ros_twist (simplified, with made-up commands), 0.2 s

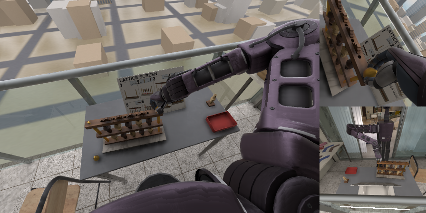R 415 -90 281, -7 -5 -100, 87 49 -9, 20, tips 13 23 104, 20 55 105, 5 56 106, -8 33 49, -18 33 44. Base. Head -15 54. Camera 121 -23 721, 56 -14 -81, -25 -97 0

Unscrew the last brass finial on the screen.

twist: {linear: {x: -0.005, y: 0.000, z: -0.003}, angular: {x: 0.03, y: -0.03, z: 1.62}}
gripper: {position: 0.005}
thumb: {thumb_x: 0.001, thumb_y: 0.018, thumb_z: -0.005}
index: {index_x: -0.001, index_y: -0.012, index_z: -0.004}
middle: {middle_x: -0.003, middle_y: -0.014, middle_z: -0.009}
ring: {ring_x: 0.000, ring_y: 0.000, ring_z: 0.000}
little: {little_x: 0.000, little_y: 0.000, little_z: 0.000}
cmd_vel: {linear: {x: 0.000, y: 0.000}, angular: {z: 0.00}}
head: {pan: 0.00, tilt: 0.00}
